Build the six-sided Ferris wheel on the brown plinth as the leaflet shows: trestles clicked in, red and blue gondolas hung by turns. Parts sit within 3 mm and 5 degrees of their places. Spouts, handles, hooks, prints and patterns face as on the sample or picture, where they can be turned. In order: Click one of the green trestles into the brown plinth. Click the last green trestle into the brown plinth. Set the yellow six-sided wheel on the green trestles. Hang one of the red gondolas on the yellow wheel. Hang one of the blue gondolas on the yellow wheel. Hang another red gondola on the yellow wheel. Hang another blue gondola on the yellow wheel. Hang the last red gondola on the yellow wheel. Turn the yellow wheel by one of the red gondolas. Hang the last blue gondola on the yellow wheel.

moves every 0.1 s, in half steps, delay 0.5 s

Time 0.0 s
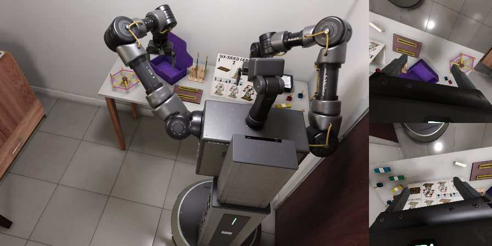C554 R595744485500600500401500510110e637639448 L484734505500600500401500510110e455653451

hold
B500500502
B500500507
B500500515
B500500524
L498500498 B500500532
B500500539
R498500500 L498500498 B500500544
B500500550
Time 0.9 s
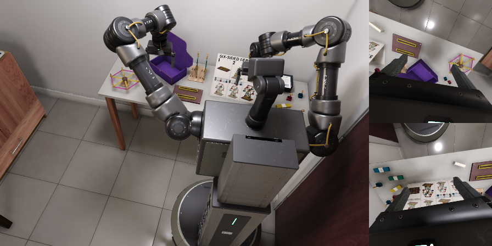C554 R594744486500600500400500509110e637639448 L483734504500600500400500509110e454653451

L498500500 B500500557
B500500564
L499500498 B500500569
R498498499 B500500572
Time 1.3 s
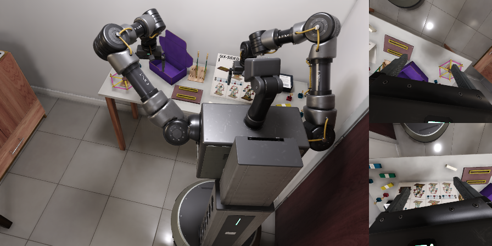C554 R582744487500600500400500499110e630639454 L470734495500600500400500499110e448653440

L501498498 B500500577
B500500579
R499500497 B500500582
R499500497 B500500583
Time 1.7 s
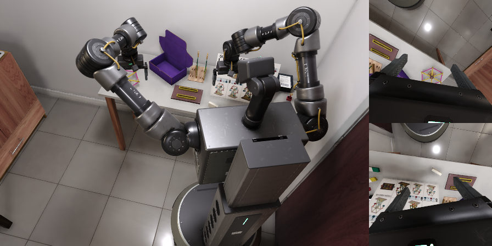C554 R562744487500600500402500482110e616639462 L451734475500600500402500482110e438653418

B500500586
B500500585
B500500586
B500500585
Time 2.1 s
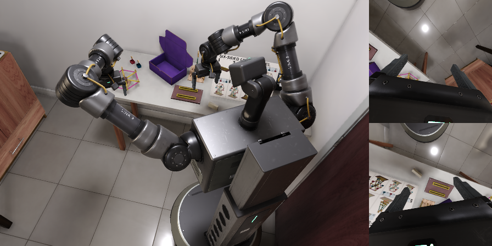C554 R536744482500600500408500460110e595639469 L431734445500600500408500460110e432653387

B500500585
B500500582
B500500576
B500500573
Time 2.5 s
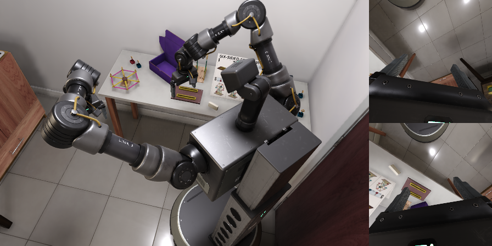C554 R510744470500600500421500439110e570639472 L417734407500600500421500438110e433653352

B500500571
B500500566
B500500560
B500500554
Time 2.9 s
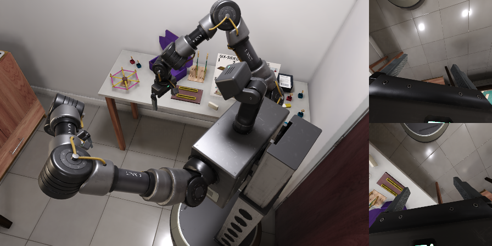C554 R489744452500600500438500421110e546639468 L414734369500600500438500421110e442653318

B500500547
R501500504 B500500540
L500500502 B500500532
B500500526
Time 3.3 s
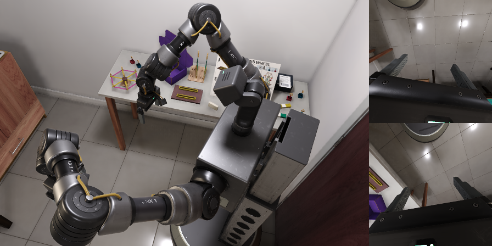C554 R475744434500600500455500410110e527639461 L418734337500600500456500410110e456653293

L499500504 B500500518
R502500502 B500500511
B501500504
B507500500
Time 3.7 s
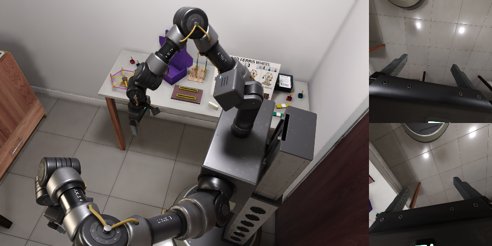C554 R468744420500600500468500405110e515639454 L424734317500600500468500405110e469653277

B517500499
B527500500
B536500500
B546500500
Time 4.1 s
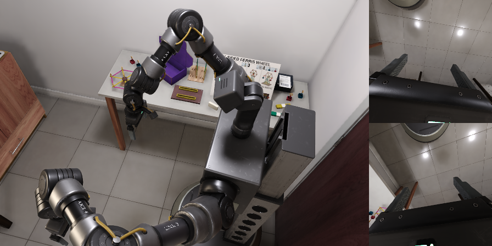C554 R466744415500600500472500404110e510639450 L427734310500600500472500404110e475653272

B553500500
L498500502 B559500500
B564500500
B568500500
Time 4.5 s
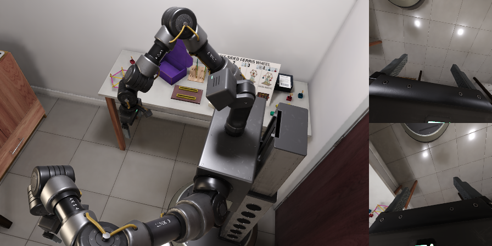C554 R458744418500600500472500404110e504639452 L419734312500600500472500404110e469653273

B569500500
B570500500
B570500500
B567500500
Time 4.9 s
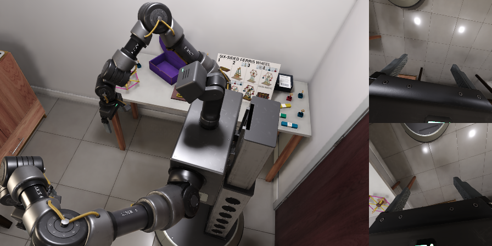C554 R436744424500600500472500404110e484639458 L397734319500600500472500404110e448653279

B562500500
B558500500
B550500500
B544500500
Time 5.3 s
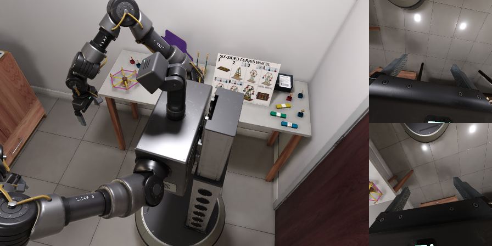C554 R408744432500600500472500404110e455639466 L369734327500600500472500404110e420653287

B535500500
B525500500
B515500500
B505500499
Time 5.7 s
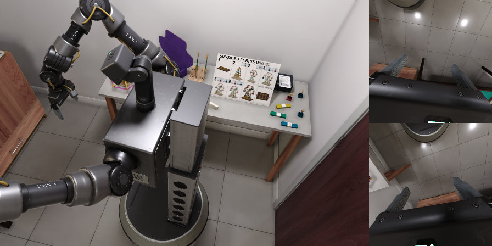C554 R382744440500600500472500404110e430639474 L343735335500600500472500404110e394653295

B500500496
B499500490
B500500483
B501500477
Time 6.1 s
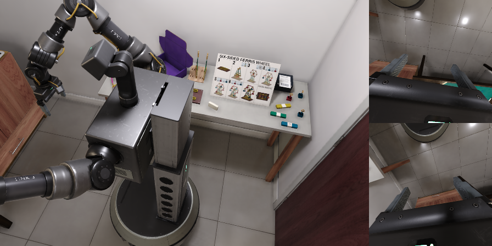C554 R369744444500600500472500404110e415639478 L330735338501600500472500404110e379653299

R499500504 B501500470
L500498502 B501500465
L500498502 B500500459
B500500453
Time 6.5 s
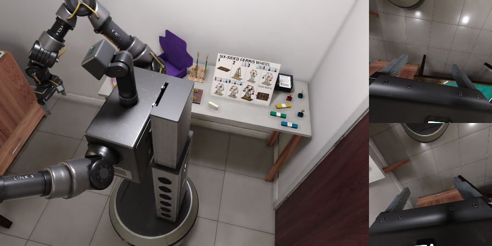C554 R370743445500600500471500404110e415639479 L329734341500600500471500404110e377653301

B501500448
R501500502 L501500502 B501500443
B501500439
R503500501 B501500434
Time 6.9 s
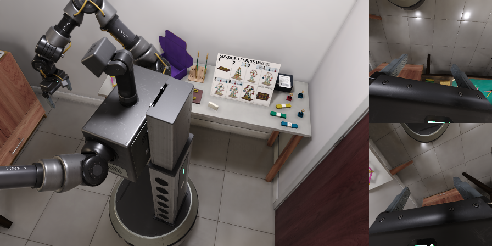C554 R373744454500600500463500407110e421639484 L324734352500600500463500407110e369653309

B501500430
L501500502 B501500426
B501500423
B502500420
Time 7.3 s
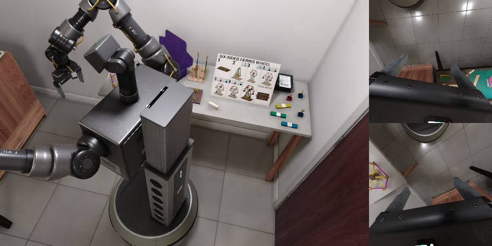C554 R383744471500600500448500415110e434639492 L318734380500600500448500415110e356653327

L501498502 B502500418
B501500417
B501500414
B501500412
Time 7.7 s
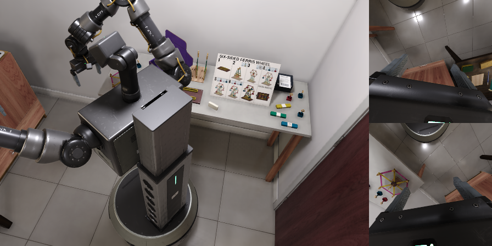C554 R400744489500600500431500427110e453639498 L316734413500600500431500427110e343653353

B502500413
R502500501 B502500413
B501500412
B501500413
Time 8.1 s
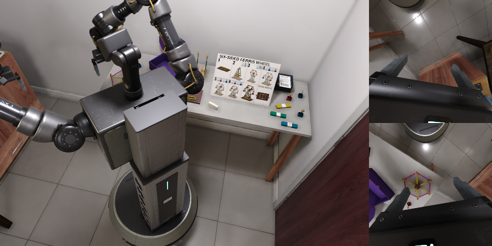C554 R423744505500600500416500446110e476639501 L323734452500600500416500446110e334653387

B501500415
B502500416
B501500419
B501500422
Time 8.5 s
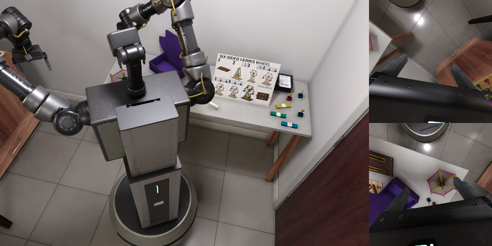C554 R450744515500600500405500470110e501639498 L341734490500600500405500470110e335653424

B501500425
B502500428
B501500432
R498500500 B501500436
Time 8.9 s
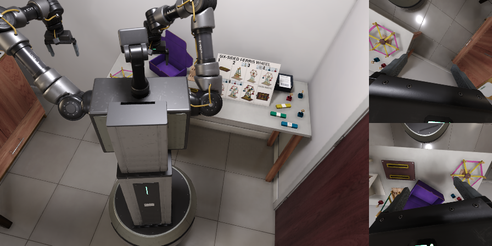C554 R479744518500600500400500495110e524639489 L367734520500600500400500494110e344653458

L498500498 B501500441
B501500445
B501500451
B501500457
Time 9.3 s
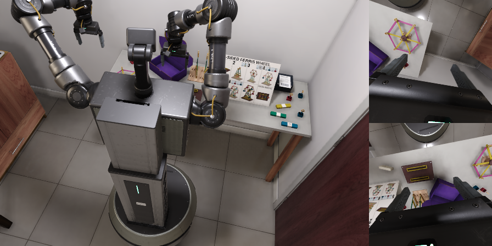C554 R504744514500600500401500516110e542639476 L395734541500600500401500516110e360653486

B501500462
B501500468
R498500501 L498498499 B500500474
B500500481
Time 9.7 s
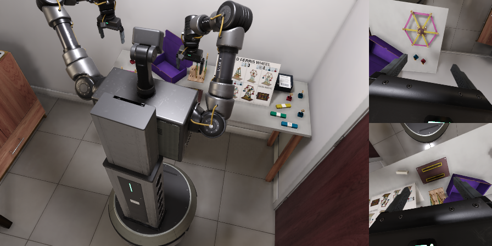C554 R520744509500600500405500531110e553639463 L417734552500600500405500531110e376653506

L498500499 B500500487
L497500499 B500500493
hold
hold
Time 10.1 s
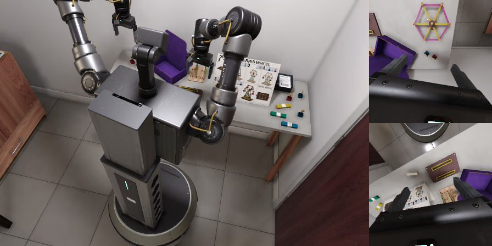C554 R533744502500600500410500543110e560639454 L436734558500600500410500543110e388653516

R500500500500500500460
R500500500500504500460
R501500502501510502460
R499500509502524506500
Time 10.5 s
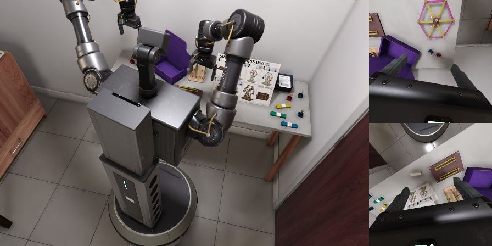C554 R536744500500600500411500546110e562639450 L440734559500600500411500546110e393653520

R498502518503538509460
R499504528503552514460
R499504540504562518470
R498504551504568518500
R499504559506568517500
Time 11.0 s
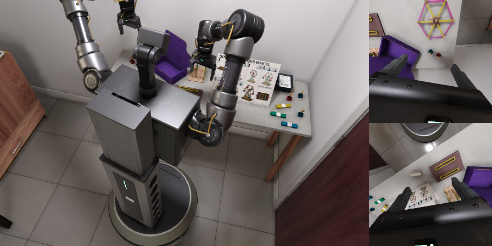C554 R536744501500600500413500549095e562639450 L440734559500600500411500546110e393653520

R496502565506568517500
R496502565506570517500 L500500500
R497502566504570518500
R498504564504568518500
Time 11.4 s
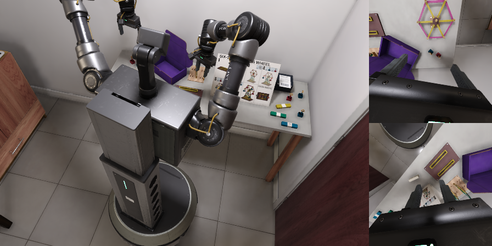C554 R535744506492600504433492574037e569643452 L440734559500600500411500546110e393653520

R498502564506568517500e505528521
R498502562505568515500
R495502561505568515500
R496504556506568517500
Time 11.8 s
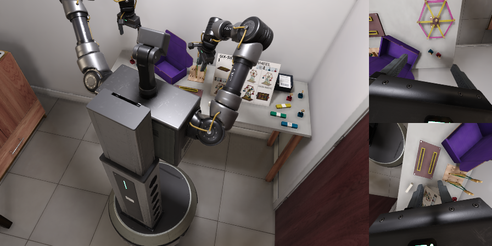C554 R535745518484598513477484596036e574651456 L440734559500600500411500546110e393653520

R498504556506568517500
R498504556506568517500
R499506553504568518500
R498508551506568517500
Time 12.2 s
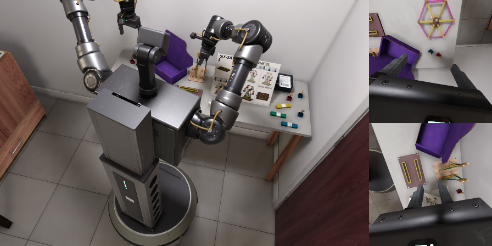C554 R535745531481595524525481595036e576657461 L440734559500600500411500546110e393653520

R499510547506568517500
R502510544505568515500
R503510539503564516500
R503512533503558514500
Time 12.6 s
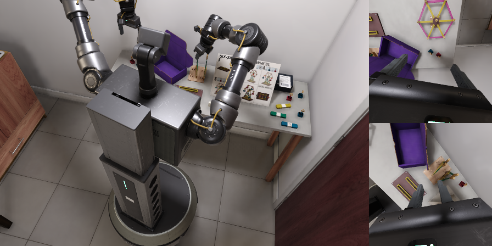C554 R534746543484592535567484572036e575663466 L440734559500600500411500546110e393653520

R502514525504544511500
R502516518504530507500
R502512512
R500508506500504500500
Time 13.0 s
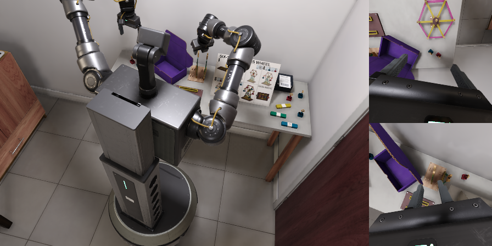C554 R534748553492590544594492533036e571669471 L440734559500600500411500546110e393653520

R501504502
R500502500
R500500500500500500500
hold
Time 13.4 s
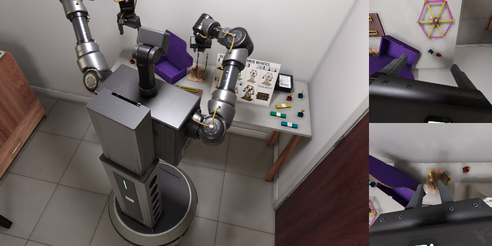C554 R534751558500588547600500501036e566674475 L440734559500600500411500546110e393653520

hold
hold
hold
hold
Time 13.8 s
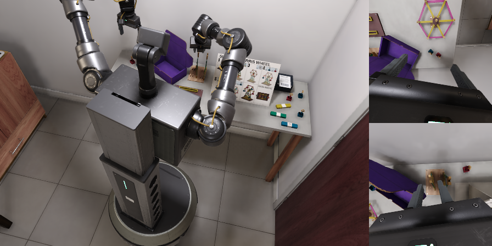C554 R534752559501588547600500499036e565675475 L440734559500600500411500546110e393653520

hold
hold
R502498499
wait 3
R500502500
R500504500
R501508504
R501514510
R503522514
R502530518
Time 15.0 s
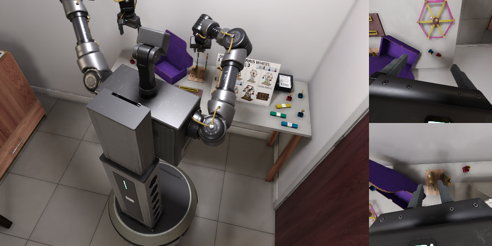C554 R535752559501588547600500499036e565675475 L440734559500600500411500546110e393653520

R502534518
R501532516
R500526513
R499518511
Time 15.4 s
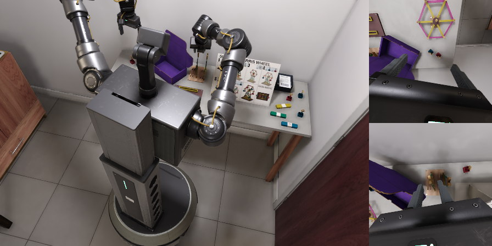C554 R535754560501588547600500499036e565676476 L440734559500600500411500546110e393653520

hold
R501504502
hold
R500500500500500500464
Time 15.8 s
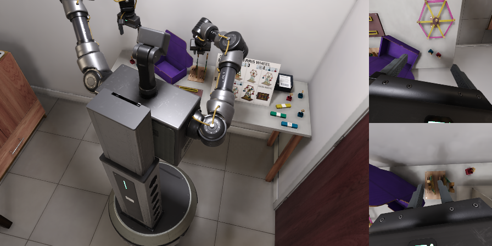C554 R535760564501588547600500499036e563682478 L440734559500600500411500546110e393653520

R500500500
hold
hold
hold
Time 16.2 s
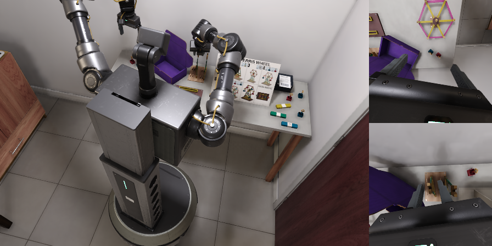C554 R535762565501588547600500499036e562684479 L440734559500600500411500546110e393653520

hold
hold
hold
R500496500
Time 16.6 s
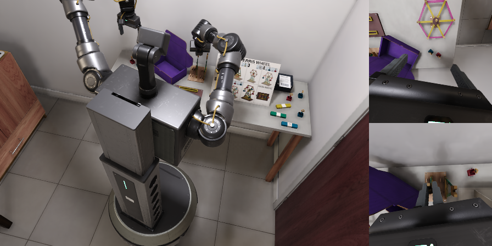C554 R535762565501588547600500499006e562684479 L440734559500600500411500546110e393653520

R500490500
R499478498
R499466498e495472491
R501448497
R503432495500498500500
R504416486500492500500
R504404475500484500500
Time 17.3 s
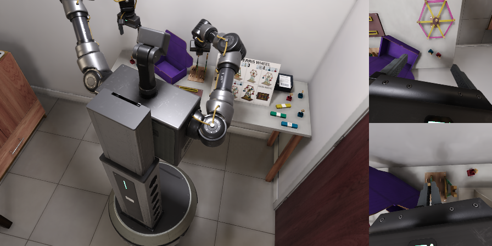C554 R535762565501588547600500499006e561684479 L440734559500600500411500546110e393653520

R506394460500472500500
R503394446500462500500
R497402434500454500500
R491416423498448501500
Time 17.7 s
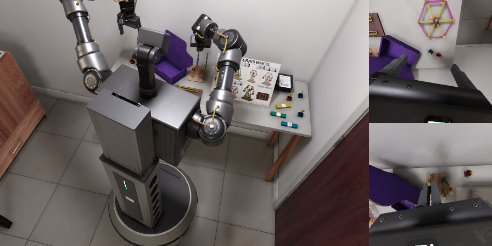C554 R535752565500588547600500499006e561677477 L440734559500600500411500546110e393653520

R483442411498444501500
R476468403498444501500
R471498400498444501500
R464526400499444503500e555500463
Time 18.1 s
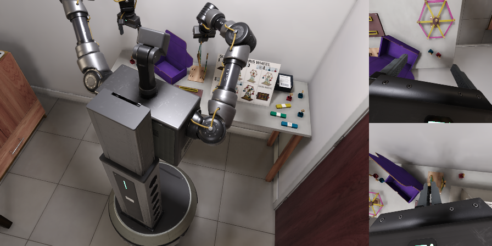C554 R536733558493588547599499516006e568664469 L440734559500600500411500546110e393653520

R461554410499446503500
R459574417498448501500
R461586427498450501500
R464588436500452500500
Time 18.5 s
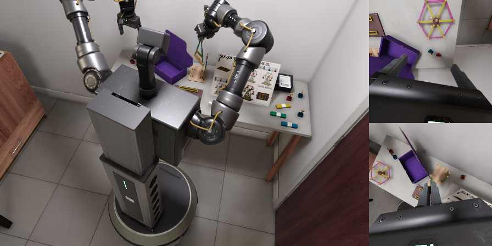C554 R533720541477588541586499550006e580654456 L440734559500600500411500546110e393653520

R470580449500454500500
R477570461500458500500
R483558474498464501500
R488552483498470501500
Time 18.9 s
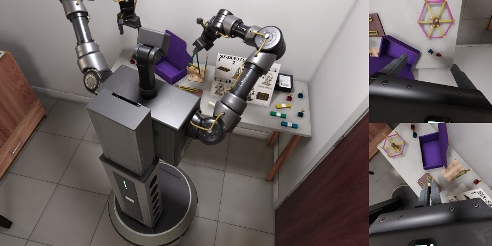C554 R526728522463588529562500578006e589656451 L440734559500600500411500546110e393653520

R493540492500482500500
R497534497500492500500
R499524498500498500500
R500514500
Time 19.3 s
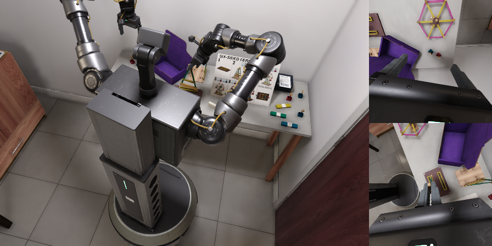C554 R519744512456588517534499594006e592665455 L440734559500600500411500546110e393653520

hold
hold
hold
hold
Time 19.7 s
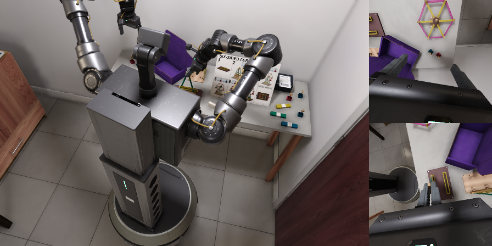C554 R518753509454588509520500598006e592670459 L440734559500600500411500546110e393653520

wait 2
R500500500
R500502500
R500506500501500502500
R501512502501500504500e503506501
R501516502
R501518502501500502500
R500518500
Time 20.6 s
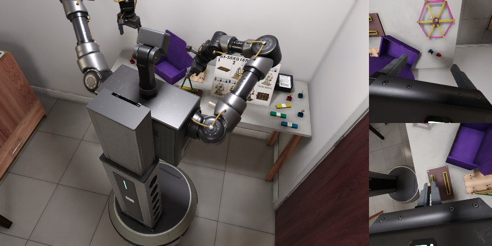C554 R518755509454588509520500598006e592671460 L440734559500600500411500546110e393653520

R500516500
R500512500
R497512499
R497510499
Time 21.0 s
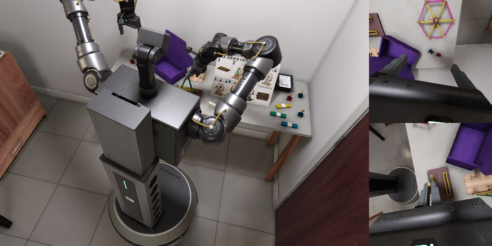C554 R518757510453588510520500598006e592672460 L440734559500600500411500546110e393653520

hold
hold
hold
R498504501
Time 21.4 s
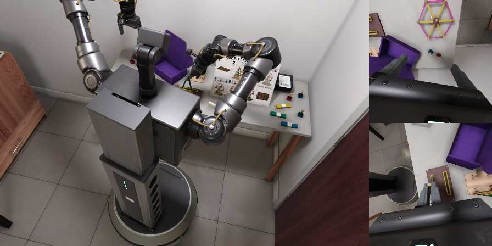C554 R518760510453588510520500598006e592674461 L440734559500600500411500546110e393653520

R498506501
R496512501
R496516501
R496522501
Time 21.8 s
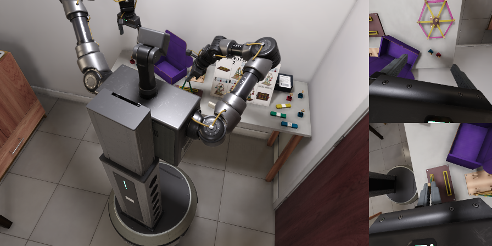C554 R518761510453588510520500598006e592675461 L440734559500600500411500546110e393653520

R496526501
hold
R496526501
hold
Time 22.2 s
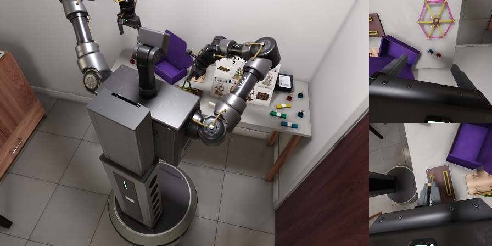C554 R518761510453588510520500598006e592675462 L440734559500600500411500546110e393653520

hold
R496524501
R496520501
R498514501
R500506500
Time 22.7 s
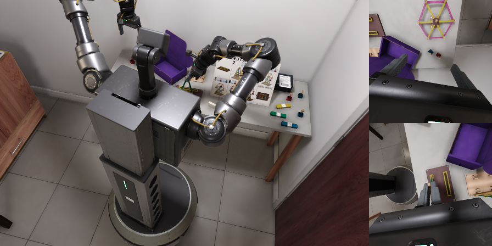C554 R517761510453588510520499598006e592675462 L440734559500600500411500546110e393653520

R500502500
R502498499
R502496499
hold
L502500499
hold
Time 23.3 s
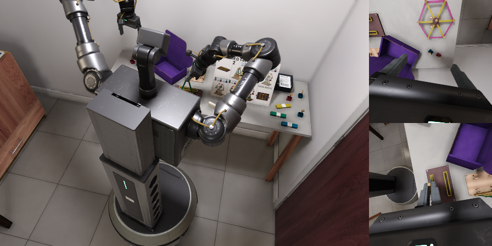C554 R517761510453588510520500598006e592675462 L440734559500600500411500546110e393653520

hold
hold
R502496499500500500524
hold
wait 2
